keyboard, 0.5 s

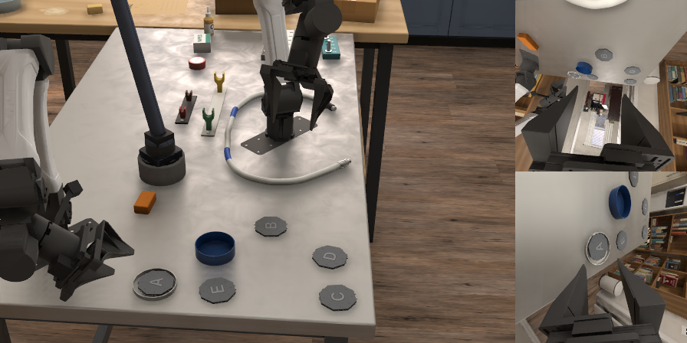R -239 774 923, 74 67 9, 67 -74 3, 53. L 65 664 1204, -26 75 -61, 94 5 -34, 75. Camera 838, 0 54 84, 100 1 0

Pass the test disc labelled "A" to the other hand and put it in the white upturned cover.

R> a29 r71 s10 k4 j9 L> x1
